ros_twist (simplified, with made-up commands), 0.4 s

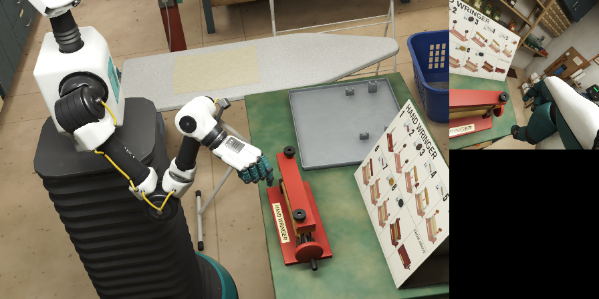R 421 -339 277, 20 -14 -97, 80 -55 24, 32, tips 15 14 125, 15 79 126, 6 44 74, -10 40 66, -21 39 59. Base. Camera 405 -1348 1291, -4 75 -66, 99 -7 -14

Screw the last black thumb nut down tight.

finished: true
